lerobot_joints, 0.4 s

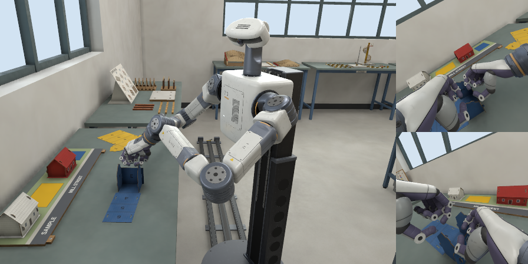R joints 16 48 -36 120 29 -35 78, 525 -109 86, 20 75 -63, 98 -15 14, 5, tips 17 32 107, 18 61 108, 6 43 74, -10 40 66, -21 39 60. L joints 60 21 -68 109 41 -74 55, 508 -72 124, -5 -21 -98, -89 46 -6, 4, tips 18 -33 106, 18 -61 108, 6 -44 74, -10 -40 66, -21 -39 60. Torso joints 690. Base. Camera 721 1020 673, -37 -86 -36, -92 39 2
{"right_j1.pos": 16.3, "right_j2.pos": 47.7, "right_j3.pos": -36.3, "right_j4.pos": 119.7, "right_j5.pos": 29.2, "right_j6.pos": -35.2, "right_j7.pos": 78.2, "right_grip.pos": 5, "right_thumb_x.pos": 17.3, "right_thumb_y.pos": 32.5, "right_thumb_z.pos": 106.6, "right_index_x.pos": 17.8, "right_index_y.pos": 61.4, "right_index_z.pos": 108.2, "right_middle_x.pos": 6.3, "right_middle_y.pos": 43.3, "right_middle_z.pos": 74.2, "right_ring_x.pos": -10.0, "right_ring_y.pos": 40.0, "right_ring_z.pos": 66.2, "right_little_x.pos": -21.5, "right_little_y.pos": 39.2, "right_little_z.pos": 59.7, "left_j1.pos": 59.9, "left_j2.pos": 20.8, "left_j3.pos": -67.7, "left_j4.pos": 109.0, "left_j5.pos": 41.4, "left_j6.pos": -73.6, "left_j7.pos": 54.8, "left_grip.pos": 5, "left_thumb_x.pos": 17.6, "left_thumb_y.pos": -33.0, "left_thumb_z.pos": 106.1, "left_index_x.pos": 18.0, "left_index_y.pos": -61.1, "left_index_z.pos": 107.6, "left_middle_x.pos": 6.4, "left_middle_y.pos": -43.6, "left_middle_z.pos": 74.2, "left_ring_x.pos": -9.9, "left_ring_y.pos": -40.0, "left_ring_z.pos": 65.7, "left_little_x.pos": -21.4, "left_little_y.pos": -39.1, "left_little_z.pos": 59.6, "t1.pos": 690.4, "forward.pos": 0.0, "left.pos": 0.0, "turn_left.pos": 0.0}

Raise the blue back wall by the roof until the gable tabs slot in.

{"right_j1.pos": 13.2, "right_j2.pos": 45.2, "right_j3.pos": -35.1, "right_j4.pos": 118.4, "right_j5.pos": 25.5, "right_j6.pos": -34.3, "right_j7.pos": 79.8, "right_grip.pos": 5, "right_thumb_x.pos": 17.4, "right_thumb_y.pos": 32.5, "right_thumb_z.pos": 105.6, "right_index_x.pos": 17.7, "right_index_y.pos": 60.4, "right_index_z.pos": 107.6, "right_middle_x.pos": 6.3, "right_middle_y.pos": 43.3, "right_middle_z.pos": 74.4, "right_ring_x.pos": -10.0, "right_ring_y.pos": 40.2, "right_ring_z.pos": 66.8, "right_little_x.pos": -20.4, "right_little_y.pos": 39.2, "right_little_z.pos": 59.5, "left_j1.pos": 58.8, "left_j2.pos": 21.2, "left_j3.pos": -67.5, "left_j4.pos": 109.3, "left_j5.pos": 39.9, "left_j6.pos": -74.0, "left_j7.pos": 59.9, "left_grip.pos": 5, "left_thumb_x.pos": 17.7, "left_thumb_y.pos": -32.7, "left_thumb_z.pos": 106.3, "left_index_x.pos": 17.6, "left_index_y.pos": -61.4, "left_index_z.pos": 107.7, "left_middle_x.pos": 6.4, "left_middle_y.pos": -43.4, "left_middle_z.pos": 74.7, "left_ring_x.pos": -10.0, "left_ring_y.pos": -40.0, "left_ring_z.pos": 65.8, "left_little_x.pos": -21.5, "left_little_y.pos": -39.2, "left_little_z.pos": 59.7, "t1.pos": 690.9, "forward.pos": 0.0, "left.pos": 0.1, "turn_left.pos": 0.0}
